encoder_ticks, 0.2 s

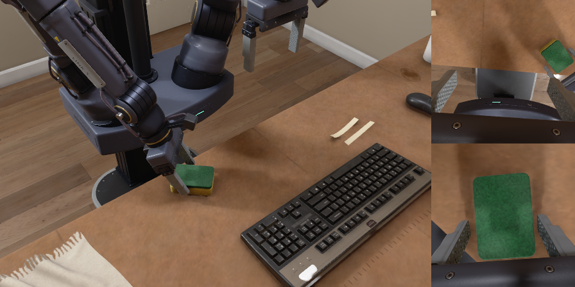R joints -2 21 3 131 -19 12 -28, 391 -128 779, 29 30 -91, 73 -68 0, 80. L joints -33 26 1 72 -17 94 34, 443 56 1049, 0 0 -100, 0 -100 0, 110. Torso joints 387. Camera 919 -450 1451, -58 45 -68, 61 79 0
2024,2287,2077,3541,1836,2181,1731,80,1677,2341,2062,2863,1852,3117,2439,110,387

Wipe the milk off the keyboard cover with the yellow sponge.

2021,2301,2067,3545,1829,2162,1734,80,1677,2341,2063,2863,1853,3118,2439,110,387
